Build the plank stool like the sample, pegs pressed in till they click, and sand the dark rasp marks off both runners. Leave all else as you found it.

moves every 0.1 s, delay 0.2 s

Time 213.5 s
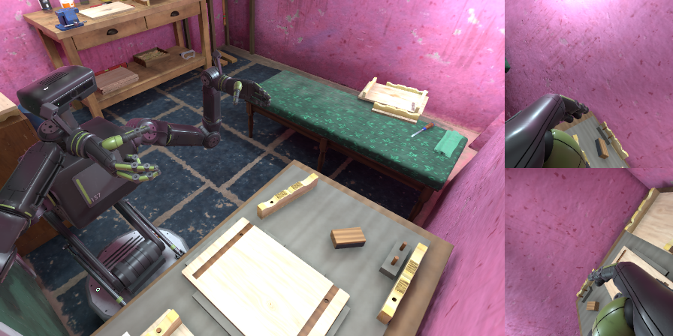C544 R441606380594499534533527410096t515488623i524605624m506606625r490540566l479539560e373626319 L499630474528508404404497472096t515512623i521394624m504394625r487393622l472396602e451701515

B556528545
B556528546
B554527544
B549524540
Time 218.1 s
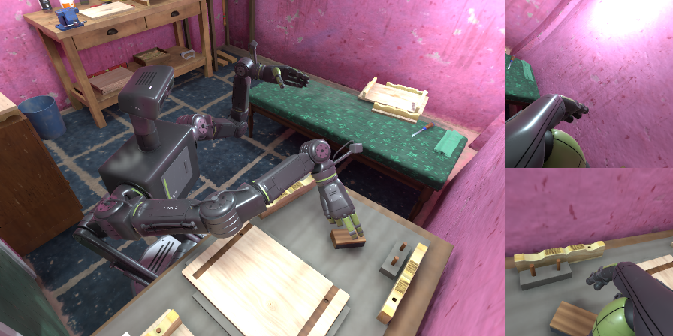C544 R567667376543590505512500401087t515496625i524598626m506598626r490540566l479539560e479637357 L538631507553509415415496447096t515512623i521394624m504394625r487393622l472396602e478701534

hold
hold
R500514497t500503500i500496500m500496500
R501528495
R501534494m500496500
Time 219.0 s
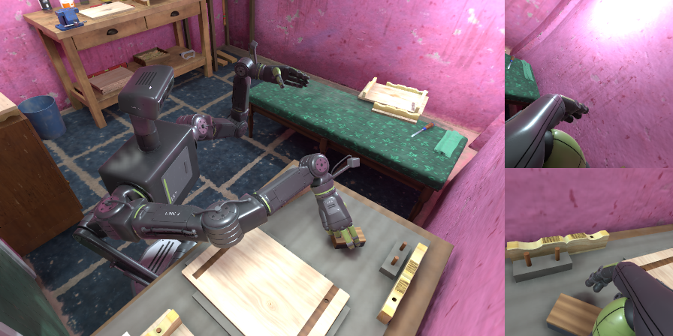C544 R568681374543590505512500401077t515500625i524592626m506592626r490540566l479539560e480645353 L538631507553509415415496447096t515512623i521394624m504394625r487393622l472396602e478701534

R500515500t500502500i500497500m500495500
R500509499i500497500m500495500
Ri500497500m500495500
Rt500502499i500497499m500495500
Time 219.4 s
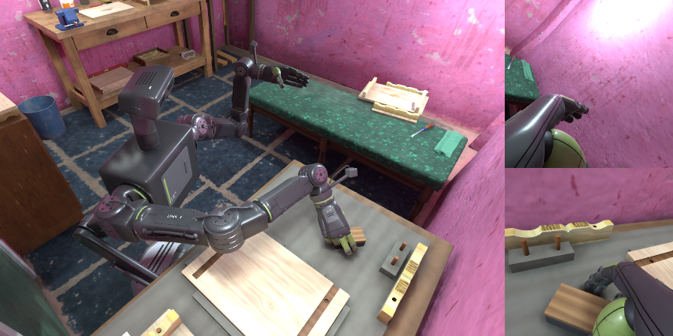C544 R568687374544590505512500401070t515502625i524589626m506586626r490540566l479539560e481648353 L538631507553508415415496447096t515512623i521394624m504394625r487393622l472396602e478701534

R500503501501500500500i500497499
Rt500503500i500495500m500495501
Rt500505500i500494500
Rt500506500i500495500m499495500
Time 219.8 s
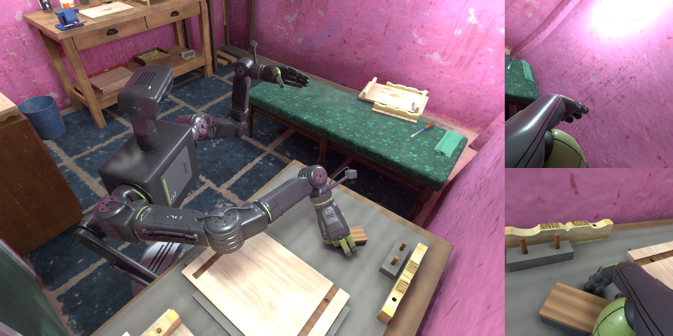C544 R568688373544590504511499401064t515505624i523585625m507583625r490540566l479539560e481648353 L538631507553509415415497447096t515512623i521394624m504394625r487393622l472396602e478701534

Ri500495500m499495500
Rt500505500i500495500m499495500
Rt500505500i500495500
Rt500505500i500496500m499495500
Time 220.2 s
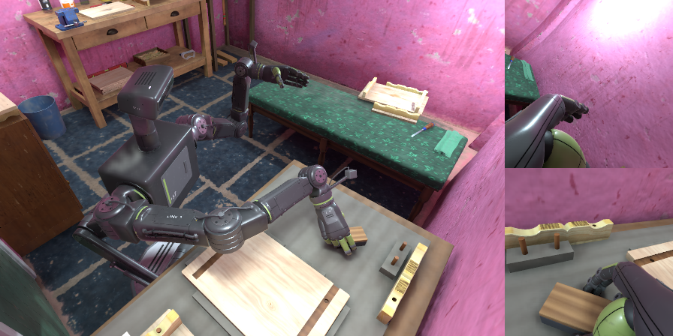C544 R568688373544590504511499401054t515510624i523577625m507582625r490540566l479539560e481648353 L538631507553508415415496447096t515512623i521394624m504394625r487393622l472396602e478701534

Rt500499500i500501500
Rt500499500
Rt500510499i500495499r500500499l500500499
Rt501522496i499489498m499491498r500500497l500500497
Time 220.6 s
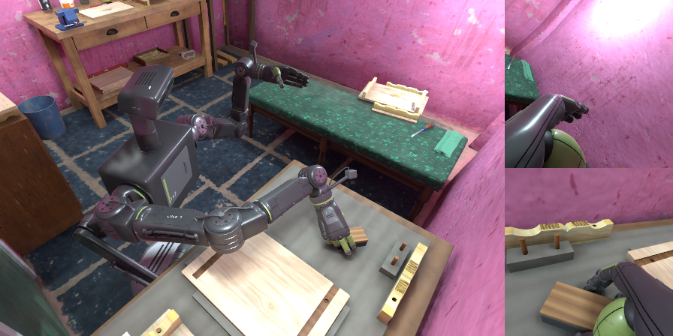C544 R568688373544590504511499401051t515512624i524576625m507581625r490540566l479539560e481648353 L538631507553508415415496447096t515512623i521394624m504394625r487393622l472396602e478701534

Rt502530494i499485497m499486497l501500497
Rt503526494i498483497r500500497
Rt503527494i498481497m499488498r500500497l501501498
Ri498481496r500500497l500500498
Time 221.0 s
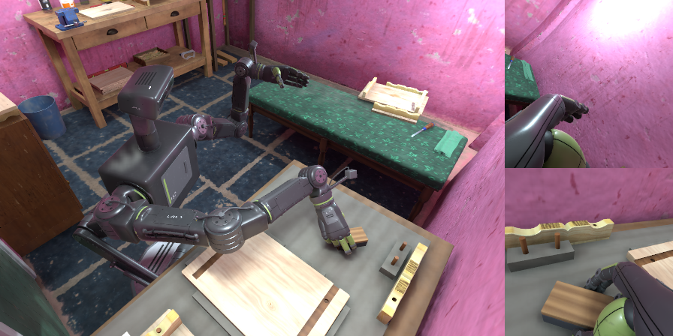C544 R568688374544590504511499401044t515517624i524576625m507577624r490540563l479539557e481648353 L538631507553508415415496447096t515512623i521394624m504394625r487393622l472396602e478701534

Rr500500497l500500498
Rt503528493r500500497l500500498
hold
Rr500501498l500501498
R498500502
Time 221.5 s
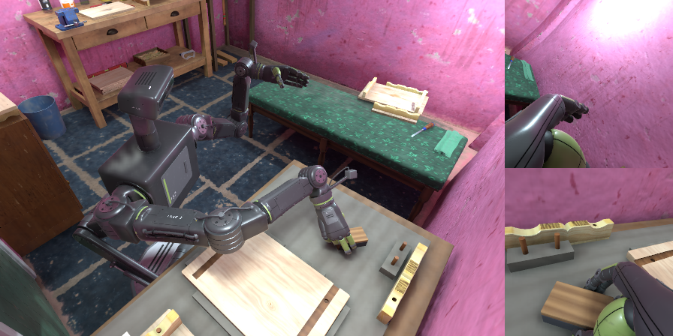C544 R568688373544590504511499401044t514517624i524575625m507577624r491540559l479540553e481648353 L538631507553509415415496447096t515512623i521394624m504394625r487393622l472396602e478701534

R495489506501501500500
R490479512501502500500t504528493r499501499l500501499
R483482520501504499500
R478496525500505499500
R484509519500504499500r500501499l500500499
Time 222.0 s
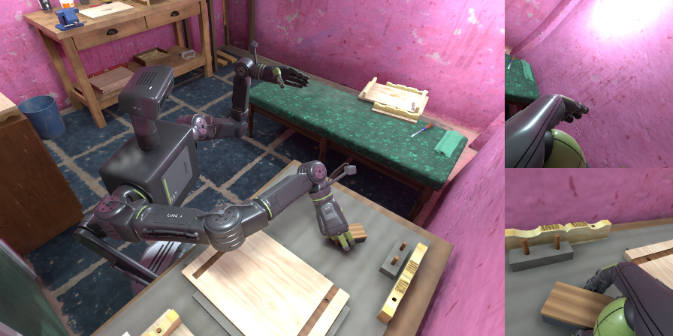C544 R567685376544590504510500401044t514517624i524575625m506577625r490541557l478541552e481646354 L539631507553509415415496447096t515512623i521394624m504394625r487393622l472396602e478701534

R492516509
R497515501
R499509499
R499505499
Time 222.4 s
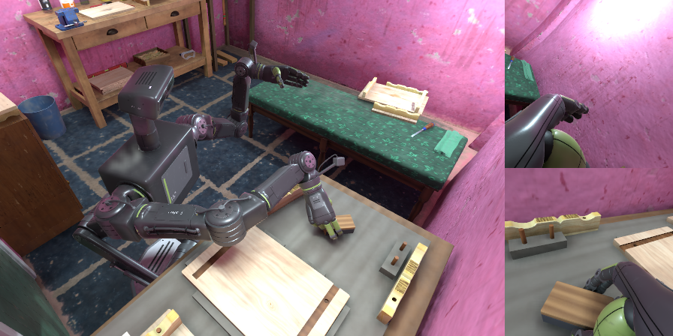C544 R560688384545589502505500400044t515516624i524575625m506576625r490542556l478542551e481647356 L538631507553509415415496447096t515512623i521394624m504394625r487393622l472396602e478701534

hold
R500504499501500501500
hold
hold
R499505499t502522495i498487497m499493499r500501500
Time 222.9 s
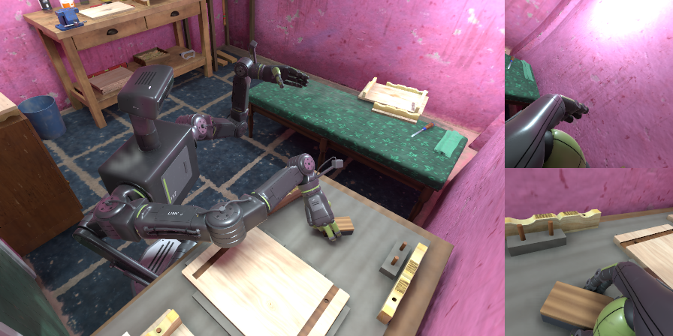C544 R560688384546589501505499400044t516516624i524575625m507576624r490542556l478542551e482647357 L538631507553508415415497447096t515512623i521394624m504394625r487393622l472396602e478701534

Rt500508499i499495499m500498500
Rt500499500i500501500m500501500r500499500
Rt500497500i500503500m500503500r500499500
R499503499t500496500i500505500m500506501
Rt500485500i500517500m499520502r500499504l500499504
R499501498t499485500i500517500m499526502r500499503l500499503
R499498498t499491500i500511500m498527501r500499507l501498505e501503501
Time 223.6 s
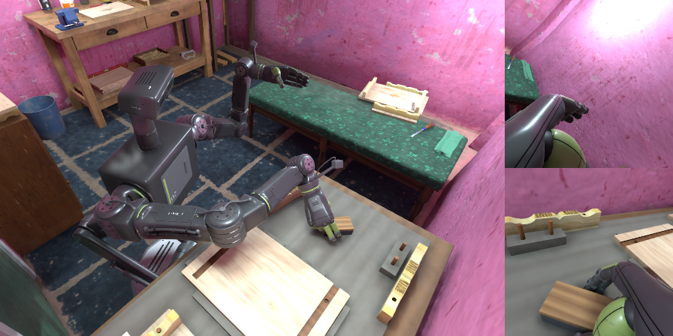C544 R560689384546589502505499400050t516512624i524578625m508576623r490542556l478542551e482647356 L538631507553508415415496447096t515512623i521394624m504394625r487393622l472396602e478701534

R500484498m497520500l500500503
R500468498t500501500m497511499l500501503
R497460499m500494501r500500502l500500502
R495465500m501488501r500500502l501499503
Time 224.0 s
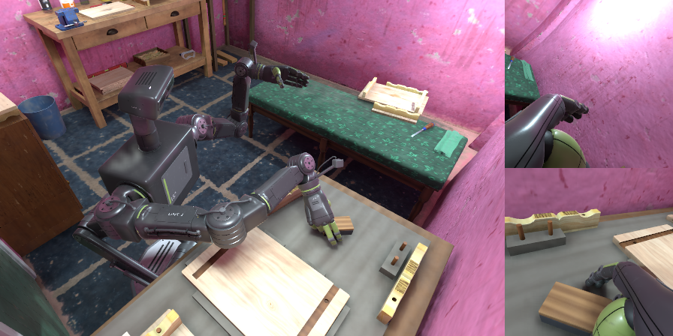C544 R560684384545589502505500400087t515499625i524594625m505607624r490540564l478540556e481645357 L538631507553509415415496447096t515512623i521394624m504394625r487393622l472396602e478701534

R494471500m501488501
R494477499
R495486498
hold
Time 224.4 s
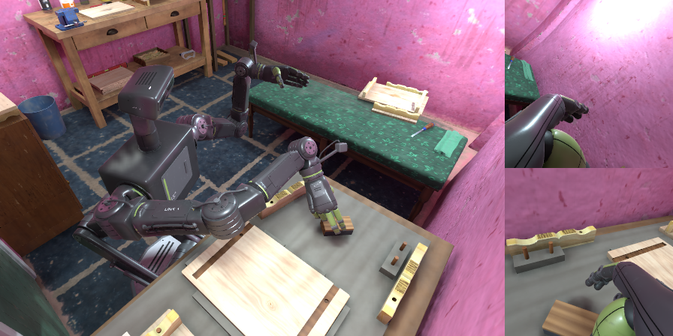C544 R559671384545589502505500400080t515499624i524594625m506596625r490540566l479539559e479638358 L538631507553509415415496447096t515512623i521394624m504394625r487393622l472396602e478701534

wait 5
R499499499
hold
hold
R499498499e499496501 L499498499
R499494499e499492502 L499494499e500496499
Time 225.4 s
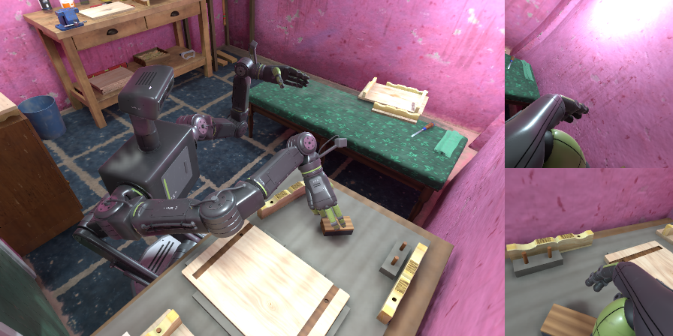C544 R558669384545589502505500400080t515499624i524594625m506595625r490540566l479539560e479637357 L538631507553509415415496447096t515512623i521394624m504394625r487393622l472396602e478701534

R499488499e500488502 L499488499e500490499
R499484499e500485502 L498483500e500485500
R498480500e500481502 L498479500e500481501
R498475500e500479503 L499475499e500477502
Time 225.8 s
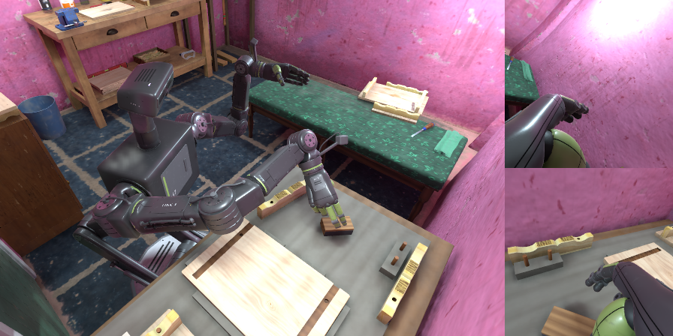C544 R558664384545589502505500400080t515499624i524594625m506595625r490540566l479539560e479632357 L538626507553509415415496447096t515512623i521394624m504394625r487393622l472396602e478696534

R499474499e500478503 L499474499e500476501
R499477499e500478502 L498476499e500478500
R499478499e500479502 L498478499e500480499
R498478500e500479502 L498478499e500480500
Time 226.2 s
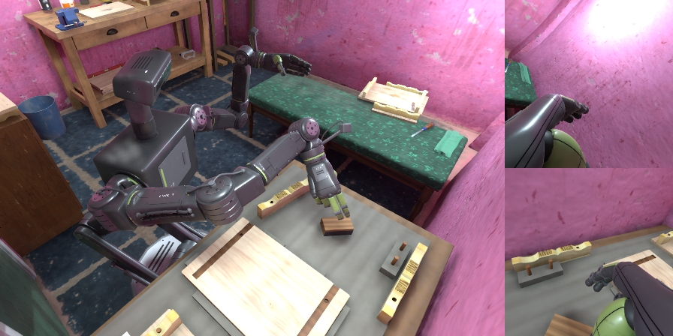C544 R558655384545589502504500400080t515499624i524594625m506595625r490540566l479539560e479625358 L538618507553509415415496447096t515512623i521394624m504394625r487393622l472396602e479689535

R498480500e500481502 L499479499e500481499
R498479500e501480502 L499478499e500480500
R499479499e501480501 L499479500e500481499
R499478499e500479502 L498478499e500480499
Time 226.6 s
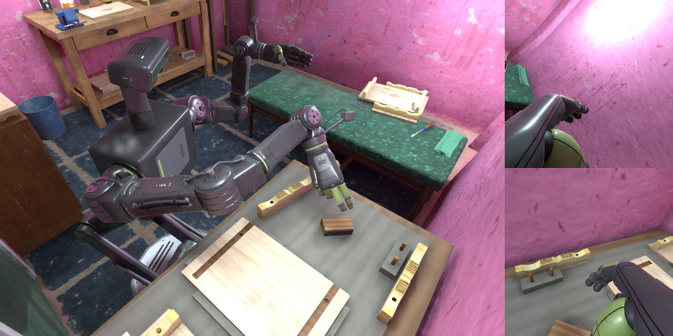C544 R558647384545589502505500400080t515499624i524594625m506595625r490540566l479539560e479616358 L538609507553509415415496447096t515512623i521394624m504394625r487393622l472396602e479680535

R499479499e501480501 L498479499e500481499
R498478499e501479502 L498478499e500480499
R498478499e500479502 L498478499e500480500
R498479499e500481502 L498479499e500481500
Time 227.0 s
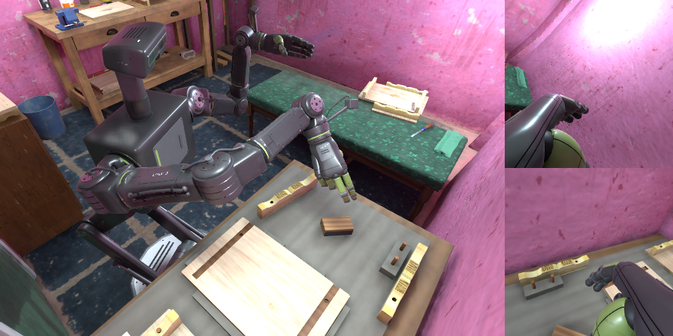C544 R558637384545589502505500400080t515499624i524594625m506595625r490540566l479539560e479605358 L538599507553509415415496447096t515512623i521394624m504394625r487393622l472396602e479669535

R499480499e501482502 L499479499e500481500
R499480499e501481502 L499479500e500481499
R499478499e501479502 L498478500e500480499
R498478499e500479502 L498478499e500480499
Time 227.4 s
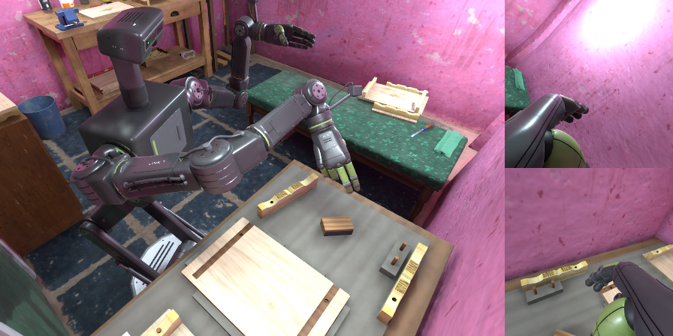C544 R558628384545589502505500400080t515499624i524594625m506595625r490540566l479539560e479597358 L539590507553509415415496447096t515512623i521394624m504394625r487393622l472396602e479660535

R498479499e500480502 L498479499e499481499
R498479500e501480502 L498479499e499481499
R498481500e501480501 L498480499e499482498
R498485499e501483501 L499484499e499486496
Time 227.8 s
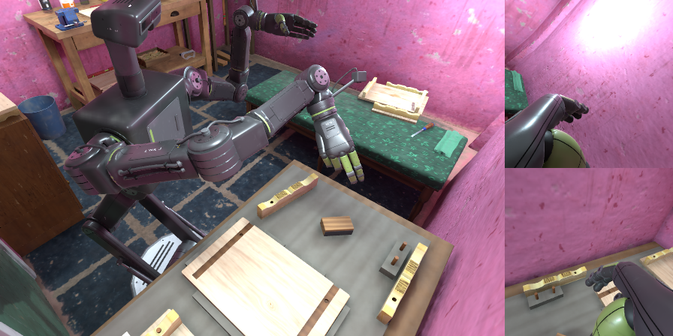C544 R558620384545589502505500400080t515499624i524594625m506595625r490540566l479539560e479590358 L538582507553509415415496447096t515512623i521394624m504394625r487393622l472396602e479653535

R499491498e501490501 L499491499e500493497
hold
L498498499
hold
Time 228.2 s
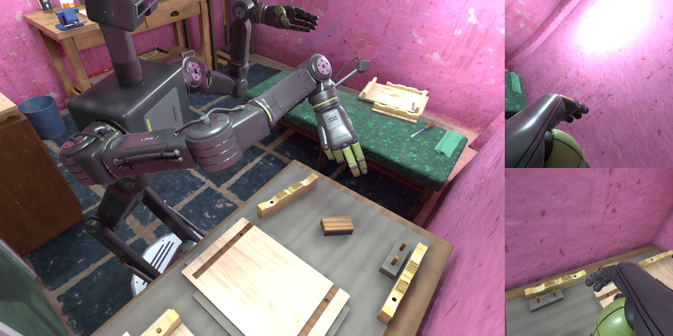C544 R558615384545589502505500400080t515499624i524594625m506595625r490540566l479539560e479583357 L539577507553509415415496447096t515512623i521394624m504394625r487393622l472396602e478648534

hold
hold
R490507503499497502500t500504500i500495500m500495500
R480518507499493503500e498498489
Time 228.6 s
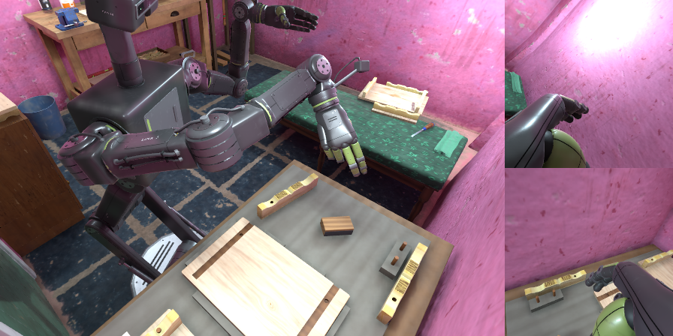C544 R558615384545589502505500400080t515499624i524594625m506595625r490540566l479539560e479583357 L538577507553509415415496447096t515512623i521394624m504394625r487393622l472396602e478647534

R473527510498491505500t500504500i500495500m500495500e496499485
R469530511498490506500t500504500i500495500m500495500e496499487
R467533513498489506500t500504500e497499490
R466533513498488506500t500501500i499500500m501500500
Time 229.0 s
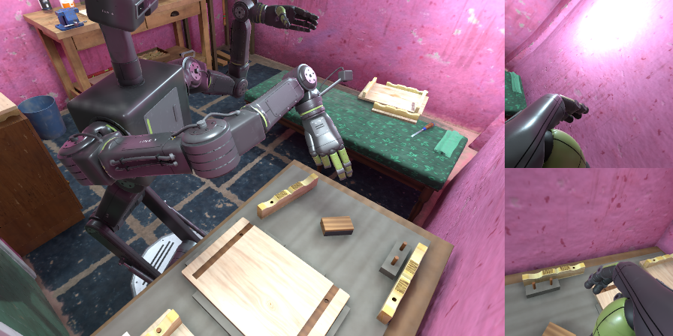C544 R550624388540592504515498401070t515504624i524588625m506589626r490540566l479539560e478583353 L538577507553509415415496447096t515512623i521394624m504394625r487393622l472396602e478647534

R467533513498488507500t500511500i499495500m500495499r500500499l500500499
R467535513498488507500t500502500i500499500m500499500r499500500l500499500
R467534513498488507500t501511499i500494499m500494499r500500499l500500499
R467533513498488507500t500497500i501502500m500501500r500500501l500500501
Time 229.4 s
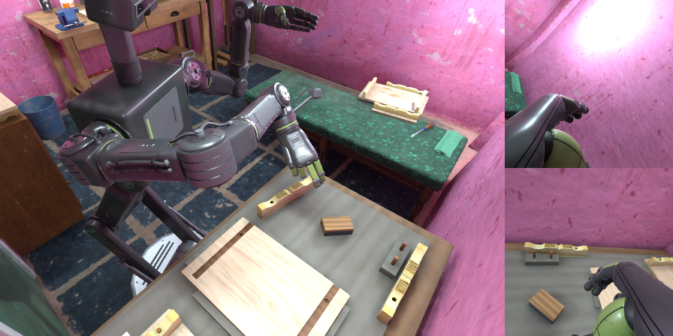C544 R534641394529595508534497406057t515512625i523583626m506584625r490540565l479539559e477586347 L538577507553509415415496447096t515512623i521394624m504394625r487393622l472396602e478647534

R467534513497488507500
R468533513497489506500
R472529512498490506500i500501500
R476524510499492505500
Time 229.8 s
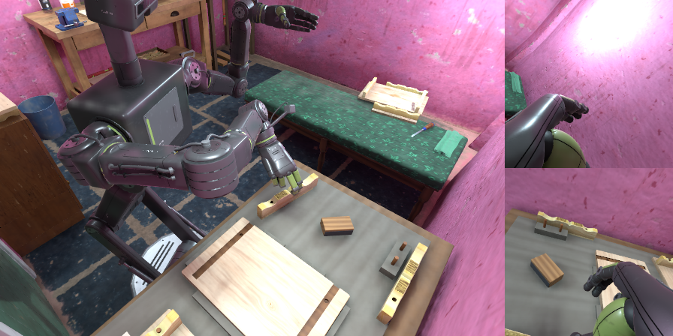C544 R521655400519598508549498413060t515510625i524585625m506585625r490540566l478539560e478590347 L538577507553509415415496447096t515512623i521394624m504394625r487393622l472396602e478647534

R481518507499493504500
R486513505499495503500
R492506502
hold
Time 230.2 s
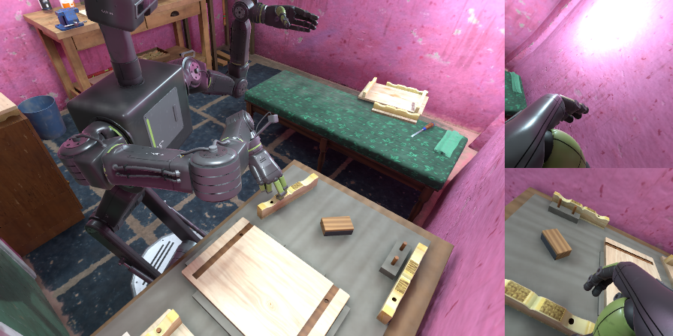C544 R512664404512599508559500419061t515509625i524585625m506585625r490540566l478539560e479595348 L538577507553509415415496447096t515512623i521394624m504394625r487393622l472396602e478647534

R499499499
hold
R499501499t500504500i500495500m500495500
R498512495
R497524492t500504500i500495500m500495500
R496529491t500504500i500495500m500495500
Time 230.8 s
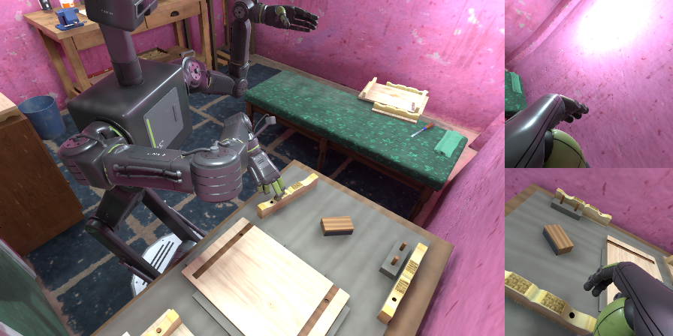C544 R511667404511599508559500420057t515511625i524583625m506582625r490540566l478539560e480597349 L538577507553509415415496447096t515512623i521394624m504394625r487393622l472396602e478647534

R497528493t500504500i500495500m500495500
R498524496t500504500i500495500m500495500
R498519498t500504500i500495500m500495500
R499516499t500504500i500495500m500496500
